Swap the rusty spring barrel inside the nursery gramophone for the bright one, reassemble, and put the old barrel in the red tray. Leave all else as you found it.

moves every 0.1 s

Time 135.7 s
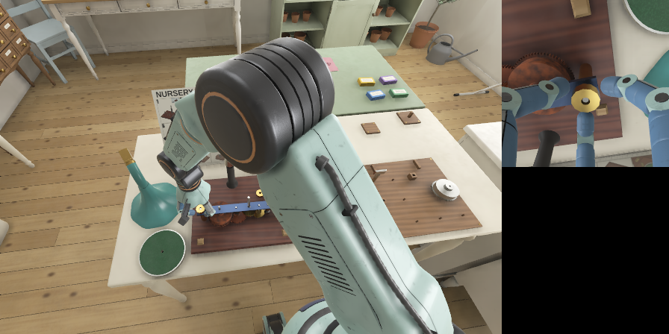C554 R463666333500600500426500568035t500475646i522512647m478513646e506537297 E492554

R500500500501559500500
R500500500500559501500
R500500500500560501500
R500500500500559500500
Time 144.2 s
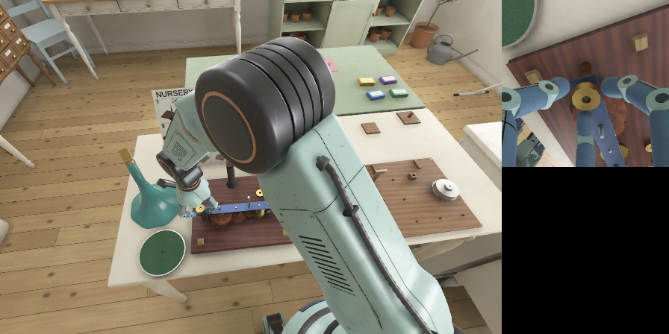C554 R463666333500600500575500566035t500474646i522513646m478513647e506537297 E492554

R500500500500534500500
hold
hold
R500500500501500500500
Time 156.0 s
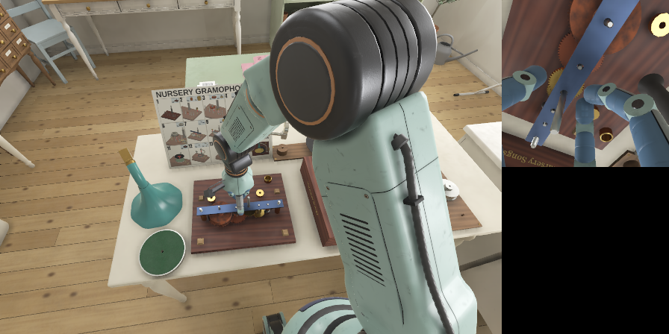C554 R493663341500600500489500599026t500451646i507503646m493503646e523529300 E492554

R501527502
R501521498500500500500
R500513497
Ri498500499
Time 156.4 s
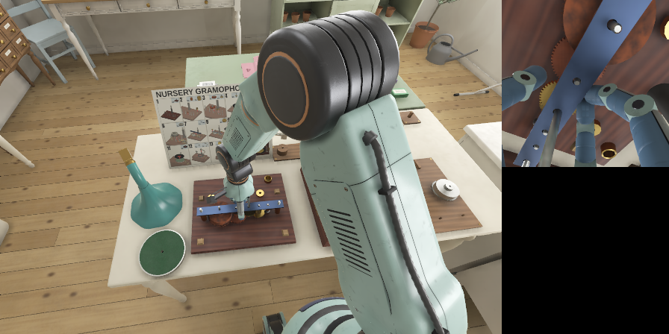C554 R493671341500600500489500599027t500451646i507504646m493504646e520534304 E492554

Ri496498498m502499499
hold
Rt500511500i498498499
Rt500510501
Rt500510500i499499499
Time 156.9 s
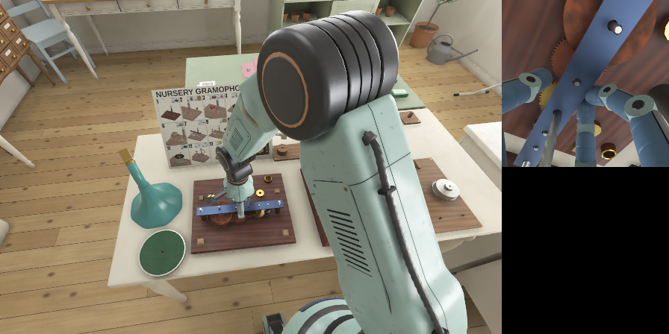C554 R493671341500600500489500599022t500459647i507504646m493504646e520534304 E492554

Rt500509500i498498499
Rt500510500i497497498
Rt500509500i495495497
Rt500511499i494494496m503496498
Rt500513497i493492495m504494497
Rt500515496i493491495m505492496
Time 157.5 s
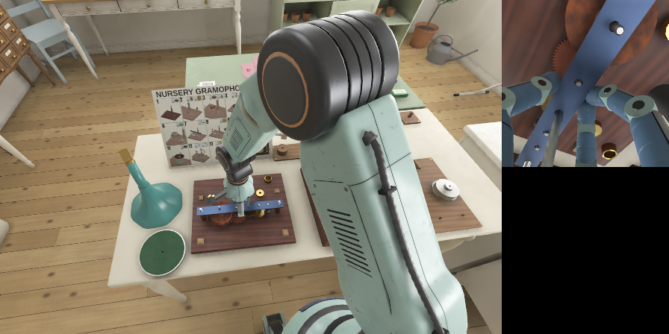C554 R493671341500600500489500599018t500466648i506505646m493505646e520534304 E492554

Rt500516496m505491496
Rt500516495i494490494m505490495
hold
hold
R500489500
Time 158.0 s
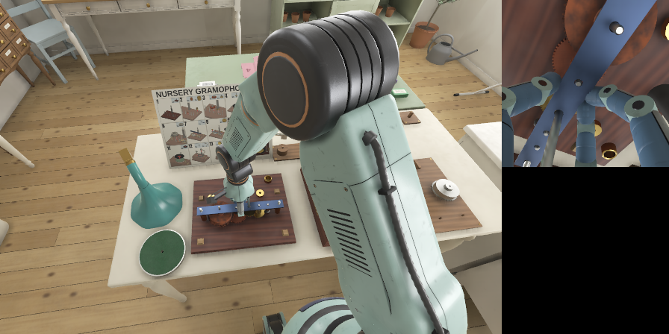C554 R493671341500600500489500599017t500466648i506505646m493505646e520534304 E492554

R500478500
R500471500
R501468500
R500466500
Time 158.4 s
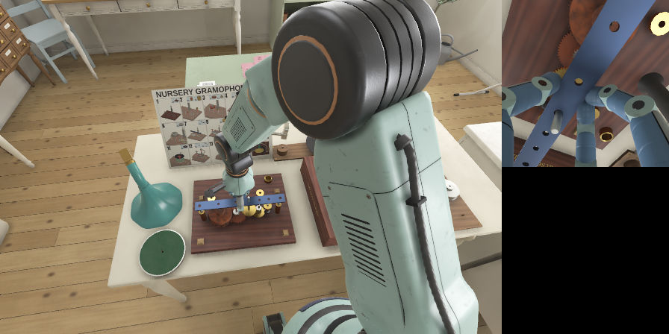C554 R493659341500600500489500599017t500466648i506505646m493505646e524527298 E492554

R500468496
R502476481
R504487465
R505512460
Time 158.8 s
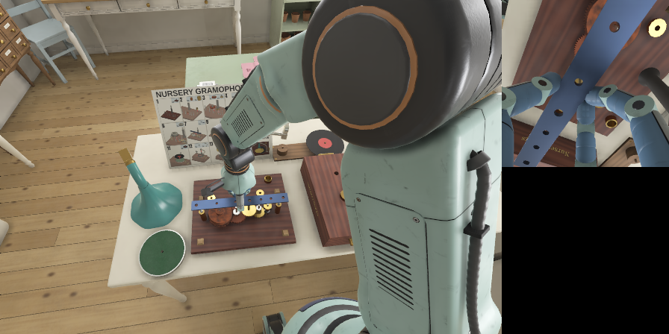C554 R494649333500600500489500599017t500466648i506505646m493505646e528520289 E492554

R504537465
R502551475
R501551486
R501541493
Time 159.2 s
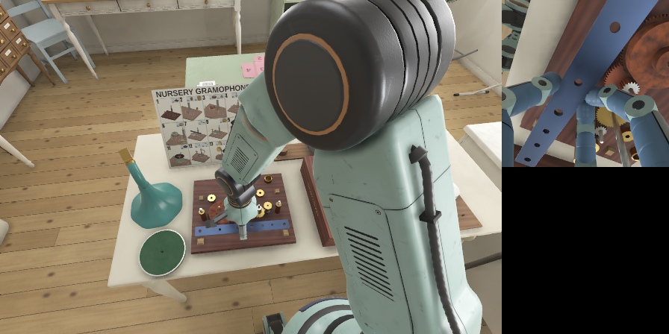C554 R496669322500600500489500599017t500466648i506505646m493505646e521527295 E492554

R501530496
R500514499
R500504500
hold
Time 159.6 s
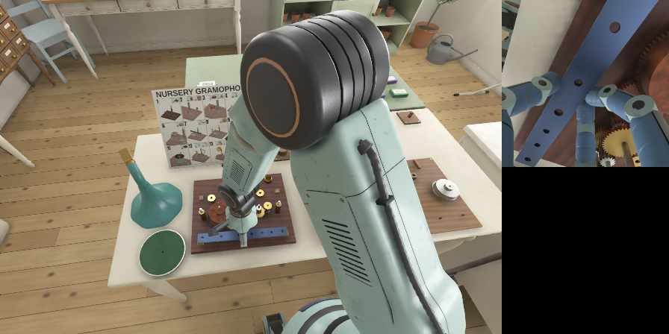C554 R496677321500600500489500599017t500466648i506505646m493505646e516533300 E492554

hold
R500500500499500500500
R500502500497499499500
R500504501496499498500
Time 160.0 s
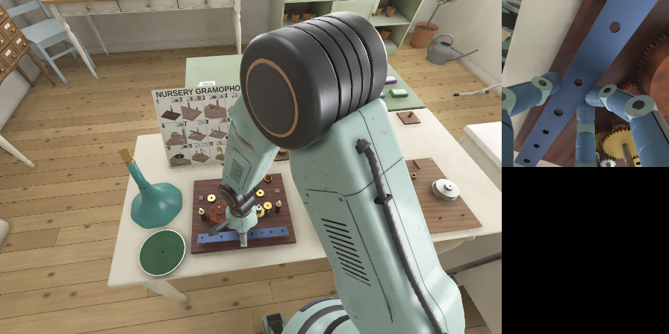C554 R496678321501600498489502599017t500466648i506505646m493505646e516533301 E492554

R499505501495500498500
R499505500496500498500
R499505500
R500505500499499499500
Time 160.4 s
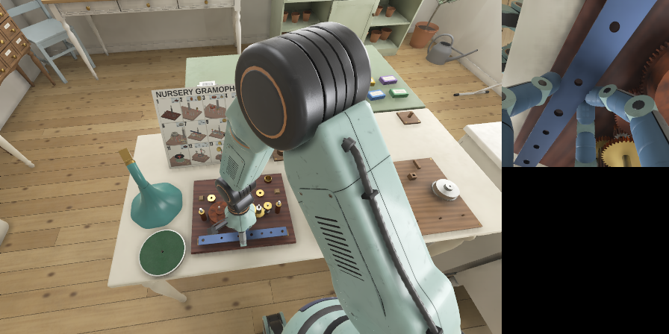C554 R495680321503600493489507599017t500466648i506505646m493505646e515537303 E492554

R500505500
R500505500
R500504500
R500504500
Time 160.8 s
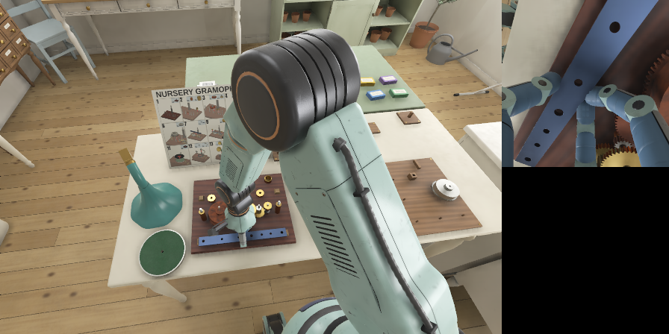C554 R495682321504600493488508599017t500466648i506505646m493505646e514539305 E492554

R500504499
R500499500t500508498
Rt500513496m503495498
Rt500516495
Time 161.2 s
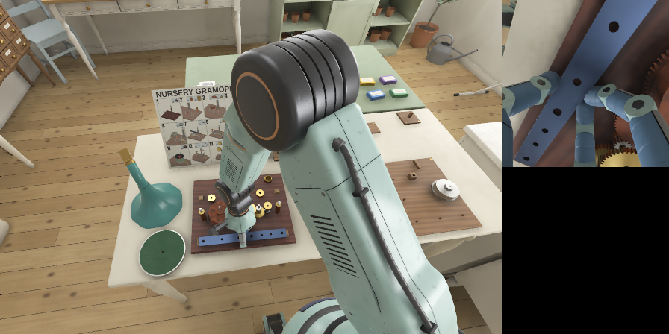C554 R495683321504600493488508599017t500464649i506504645m493503646e514539305 E492554

hold
Rm504495497
Rt500517495i495493496
Rt500495499i504502500m496502500
R500499499t500492499
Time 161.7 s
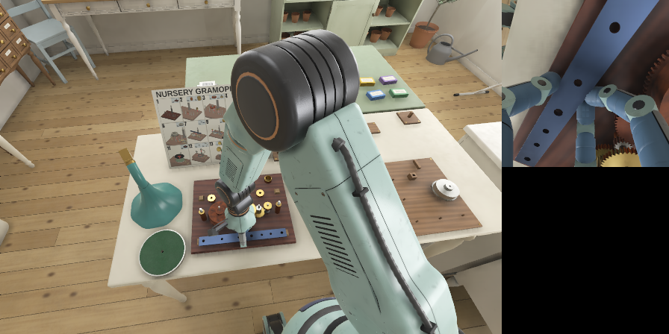C554 R495683321504600493488508599019t500465648i506505645m492505646e514539305 E492554

Rt500491500i505501500m495502500
Rt500488500i505501500m495502500
R500501500i503501500m498501500
Rt500496500i501501500
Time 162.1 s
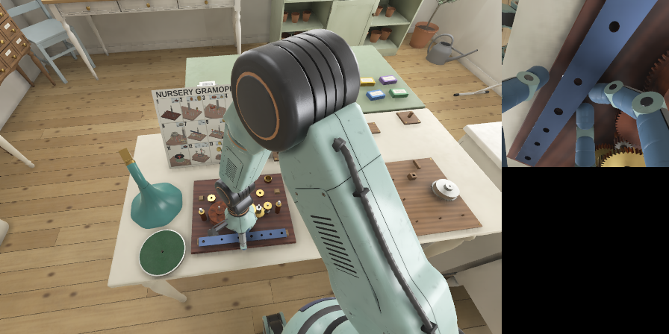C554 R495683321504600493488508599035t500452648i511507645m487507646e513539305 E492554

Rm501500500
Rt500502500i500500501
Rt500502499m501500501
hold
Ri500500501
hold
Ri500500501m500499500
R500499500
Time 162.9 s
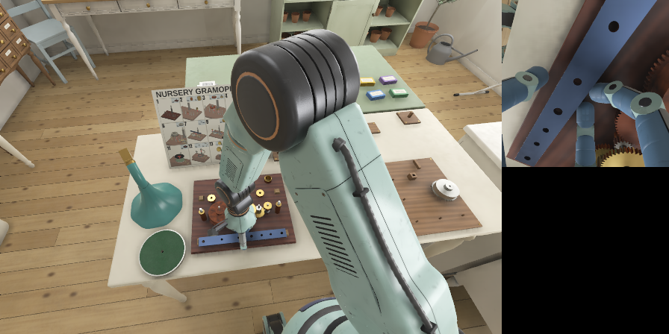C554 R495683321504600493488508599033t500453647i511507646m488507647e513539305 E492554

R501490500m500499500
R501480500t500497500i506503500m494504500
R500469500t500485500i527515500m473516500
R499463501501501501500t500480500i533519500m468519500
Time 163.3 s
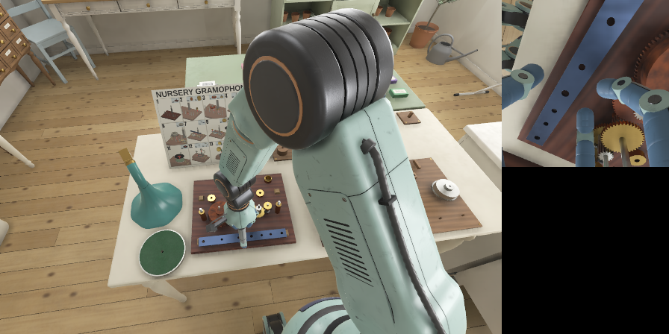C554 R495672321503600493488507599059t500445647i525514648m475514647e517532300 E492554

R497456503t500487500
R493453505501500500500t500498500m486508499
R487454511502500501500t500506499
R480461517502500501500t500509500
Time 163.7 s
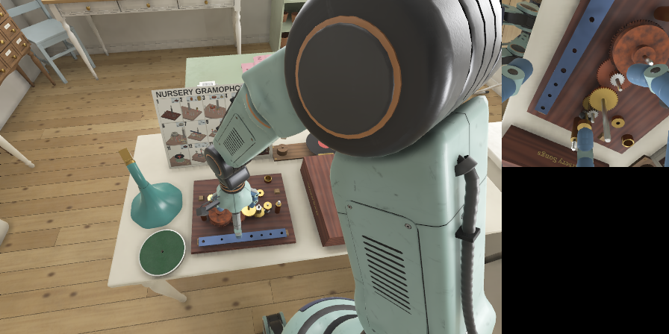C554 R491652325501600496489504599092t500440647i545526647m456526647e525521289 E492554

R472478523502500501500t500510500
R467497525502501501500
R472517522502501501500
R482529515502500501500t500501500
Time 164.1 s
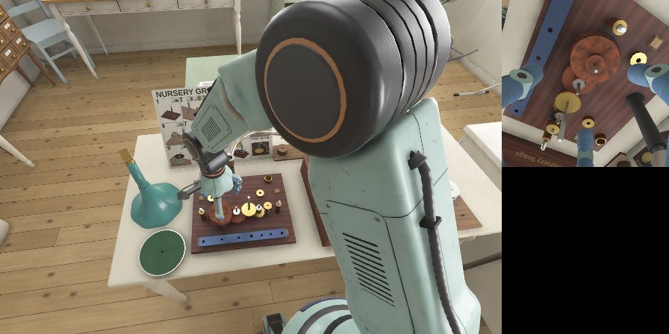C554 R479653334501600498489502599088t500448647i545526647m455526646e520525292 E492554

R491528507
R496521502
R499511500
hold
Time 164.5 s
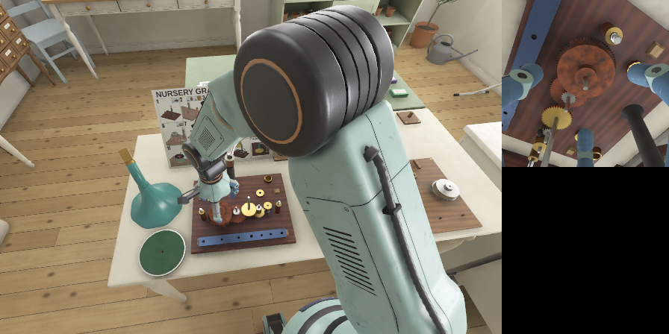C554 R477661335500600499489501599088t500448647i545526647m455526646e515531297 E492554

hold
R500501500
R500509500
R500518500501500500500
R500525500
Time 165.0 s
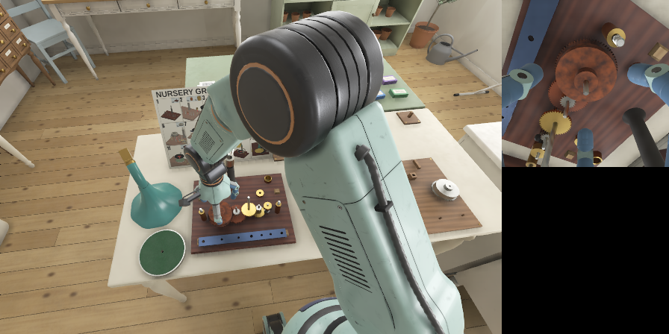C554 R477664335500600500489500599088t500448647i545526647m455526646e514533298 E492554

R500527500
R500524500
R500519500
R500511499
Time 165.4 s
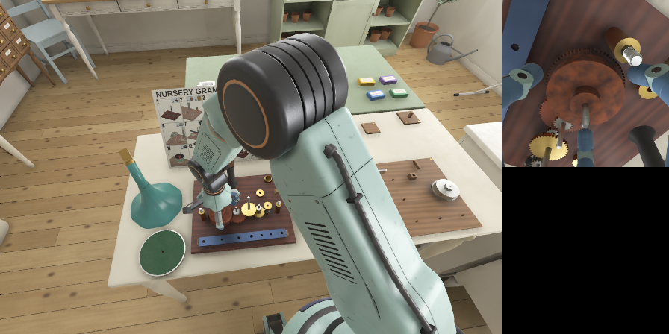C554 R477675335500600500489500599088t500448647i545526647m455526646e510539303 E492554

hold
hold
hold
Rt500506500i495497500m505497500
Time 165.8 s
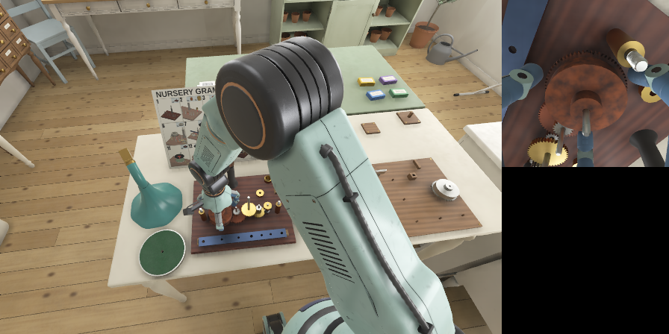C554 R477676335500600500489500599088t500448647i545526647m455526646e510540303 E492554

Rt500512500i490494500m511494500
Rt500512500i490494500
Rt500511500i490494500m510494500
Rt500505499i494496499m506496499
Rt500513496i483490495m517490495
Rt500521493i472484489m527484490
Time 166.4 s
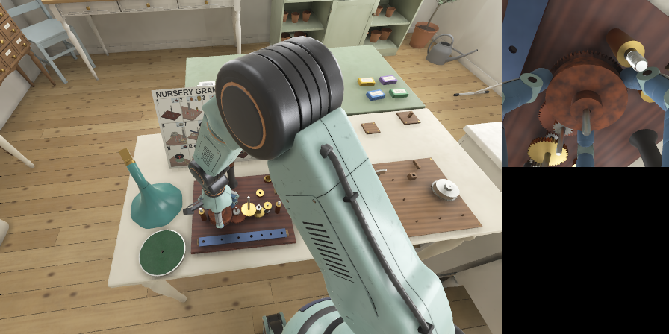C554 R477676335500600500489500599070t500457647i538522647m463522647e510540303 E492554

Rt500522493i472483489m527484490
R500498500i473484490
R500487501
R500475501
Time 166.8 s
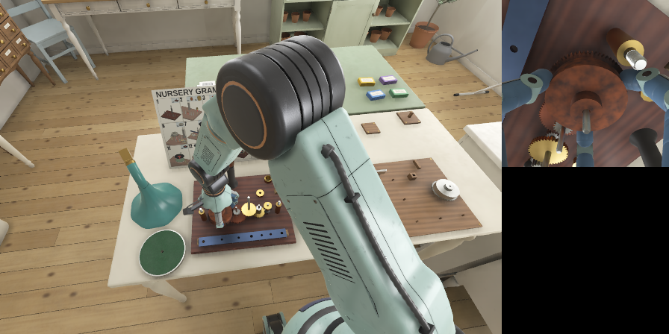C554 R477674335500600500489500599069t500458646i537522647m463521646e510538302 E492554

R500466500i474483490m527486490
R500462500
R501460500500501500500
R504459501500502500500
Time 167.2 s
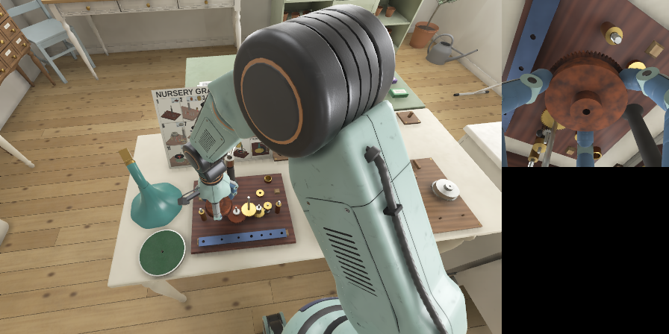C554 R477659335500600501490499599069t500458646i537522647m464521646e516529295 E492554

R518457501500504500500
R534456502500506500500
R548465502499508500500
R558474502499510499500
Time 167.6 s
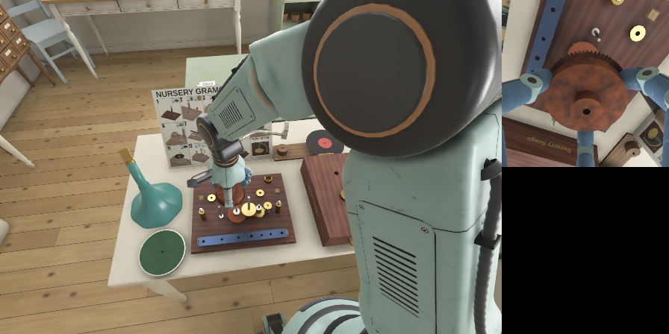C554 R491642336499600500498500600069t500458646i537522647m464521646e529518287 E492554

R561484502500510499500
R563489502500511499500
R564494503500512499500
R565497503500512499500
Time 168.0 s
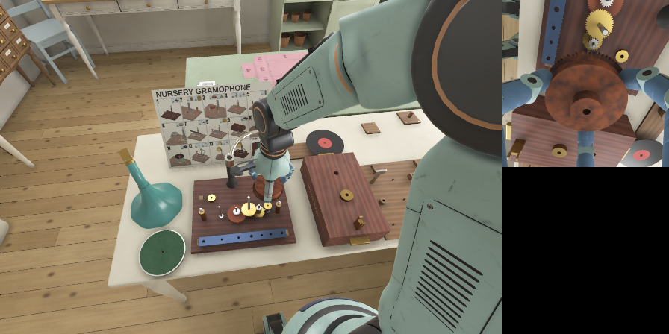C554 R518636337499600500515500599069t500458646i537522647m464521646e542512280 E492554

R565500503500512499500
R564502503500513499500
R564504502500513499500
R565506503500513499500
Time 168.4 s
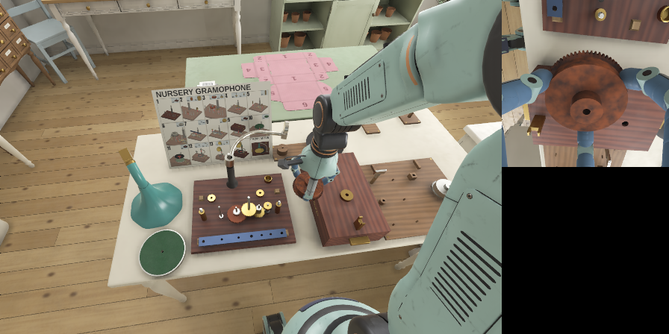C554 R546637338499600501533500594069t500458646i537522647m464521646e551511279 E492554

R564508503499513499500
R564510503499513499500
R564511503500513499500
R564513503500513499500
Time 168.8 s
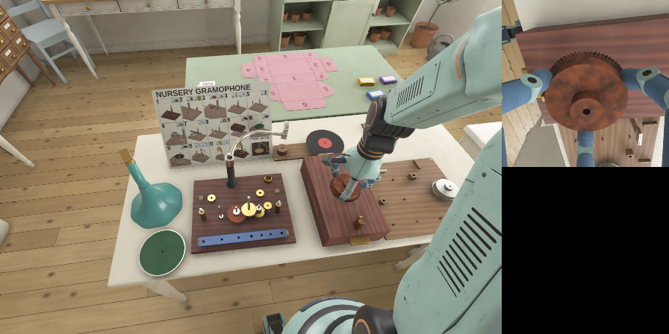C554 R574641340499600500551501586069t500458646i537522647m464521646e560514284 E492554

R563516502500513499500
R563518503500513499500
R562521503500512499500
R562524503500511498500
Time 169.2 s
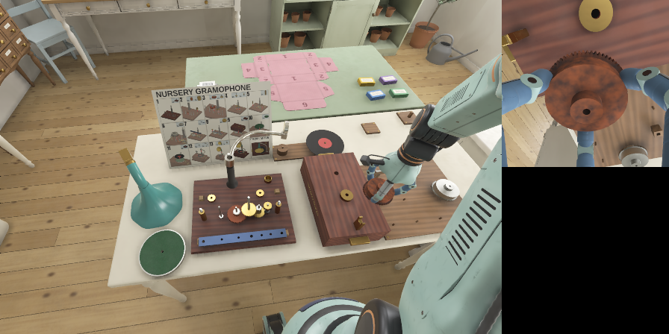C554 R597648341499600500564501576069t500458646i537522647m464521646e573520293 E492554

R559527503500511498500
R556531502500510499500
R549538502500509499500
R541542502501508499500
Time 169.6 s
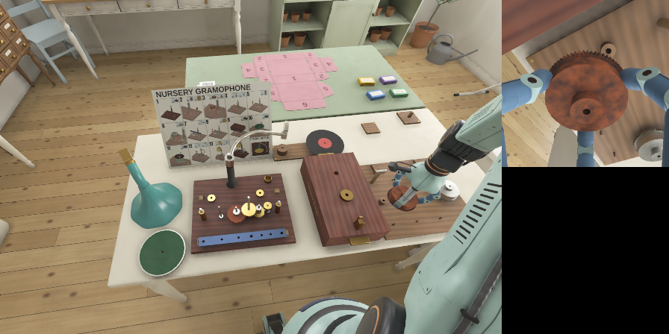C554 R624662342499600499576501564069t500458646i537522647m464521646e589532301 E492554

R527538501501506499500
R513529500500504499500
R504516500
hold
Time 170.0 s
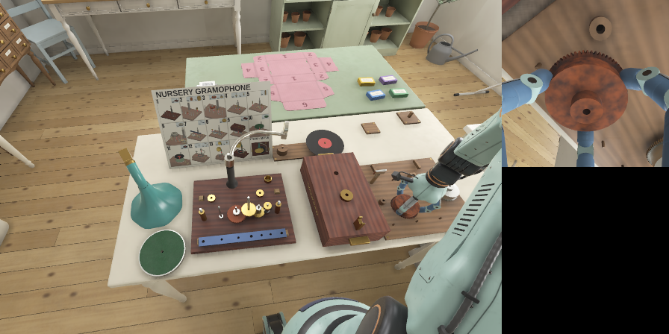C554 R632675342499600500581501559069t500458646i537522647m464521646e597542306 E492554

R500500500
hold
R500500500
R500502500
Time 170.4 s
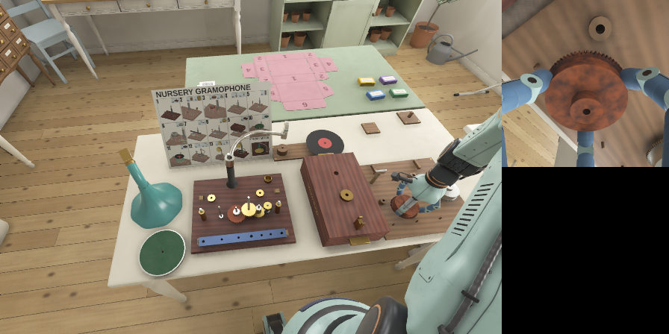C554 R632676342500600500581500559069t500458646i537522647m464521646e597542306 E492554

R500504500
R499504500501500500500
R499504500
R500505500i473483490m526484491
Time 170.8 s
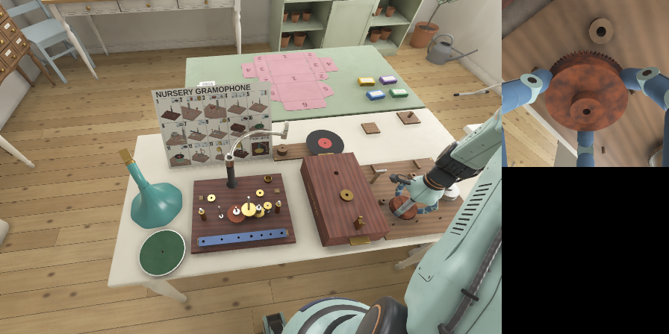C554 R632678342500600501580500559069t500458646i537522647m464521646e598543307 E492554

R500505500
R500504500
R499504500
R500504500
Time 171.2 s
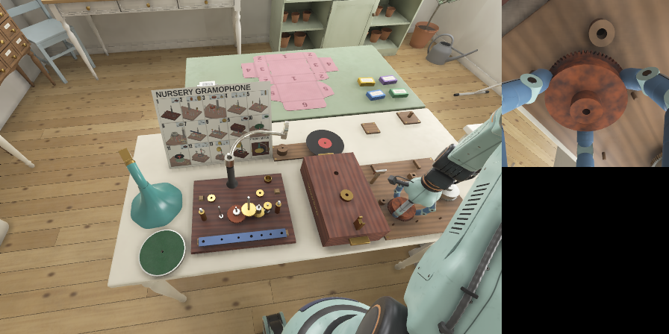C554 R632680342500600501580500559069t500458646i537522647m464521646e599545308 E492554

R500504500
R500504500
R500503500
R500499500
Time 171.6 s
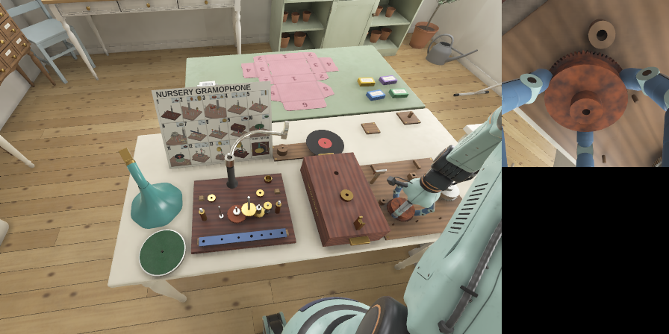C554 R632681343500600501580499559069t500458646i537522646m464521646e599546309 E492554

hold
hold
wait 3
R500500499t500513498i484489496m516491496
Rt500502500i497498500m503498500
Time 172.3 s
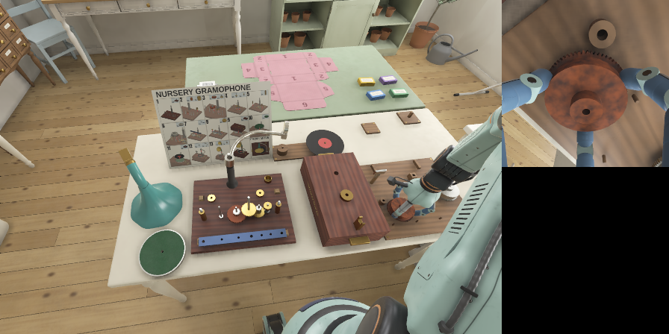C554 R632681342500600501581500559069t500457646i538522647m463521646e599546308 E492554

Rt500498500i501501500m499501500
R500498500t500497500i503502500m497502500
R500487500t500493500i506504500m493504500
R502475501500499500500t500491500i507504500m492505500
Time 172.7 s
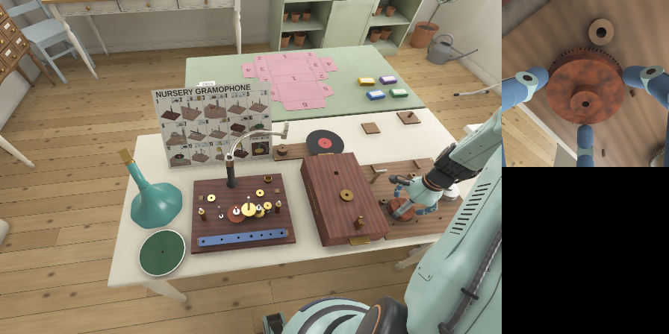C554 R632677342500600501580499559080t500452647i542524647m459524646e598544307 E492554

R514468506500492500500t500494500i505503500m494503500
R530468512500483500500t500498500i502501500m498502500
R544476518500473500500
R554485522500465500500
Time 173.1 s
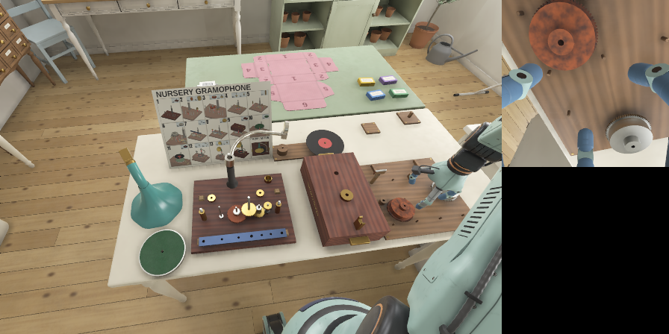C554 R647665348500600501558499582088t500448647i545526647m455526646e600542304 E492554

R557492523499462500500
R557497523500461500500
R556502522500464499500
R550506520500470499500
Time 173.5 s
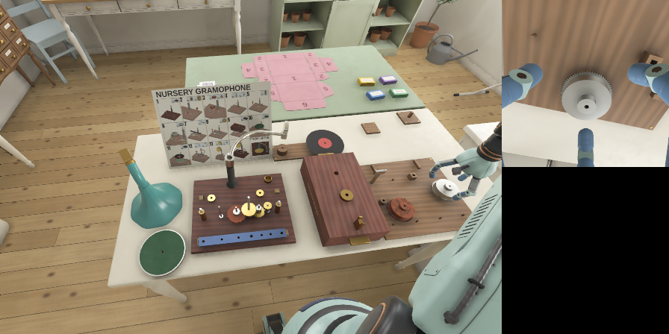C554 R671664358499600500507500600088t500448647i545526647m455526646e612558307 E492554

R537511515501478499500
R522514510501487499500
R510508505501494499500
hold
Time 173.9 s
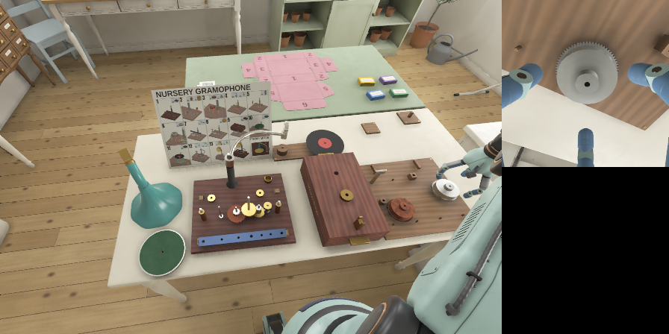C554 R679668361500600500489500599088t500448647i545526647m455526646e619573308 E492554

hold
hold
R500514502
R500527502
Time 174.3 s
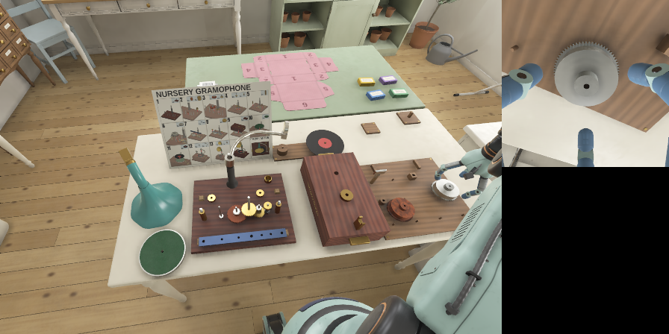C554 R679672362500600500489500599088t500448647i545526647m455526646e619574309 E492554

R500531501
R501525501
R500515500
R500505500
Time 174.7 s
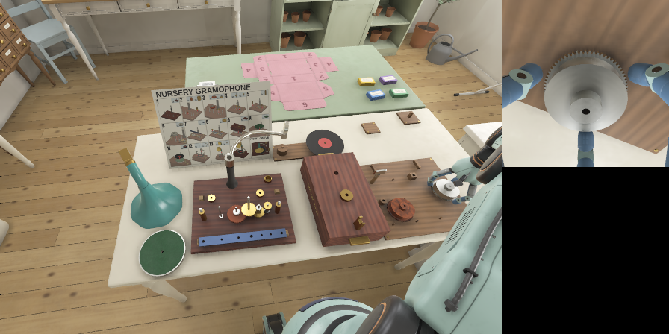C554 R679681362500600500489500599088t500448647i545526647m455526646e620581310 E492554

hold
R500500500
Rt500506500i495497500m505497500
Rt500512500i490494500m510494500
Rt500512500i490494500m510494500
